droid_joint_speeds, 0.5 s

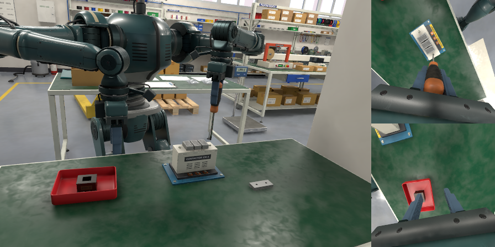R joints 93 66 -98 112 -91 85 -24, 418 -305 183, 0 0 -100, 94 -35 0, 52. L joints 95 21 -84 97 -85 97 -78, 436 39 267, 0 0 -100, -43 90 0, 29. Torso joints 457. Base. Camera 960 -567 470, -69 63 -35, 65 75 8

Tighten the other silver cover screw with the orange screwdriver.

[0.00, 0.00, 0.00, 0.00, 0.00, 0.00, 0.00, 0.53, 0.08, -0.12, -0.06, -0.03, 0.07, -0.05, 1.70, 0.99, -0.001, 0.000, 0.000, 0.000]
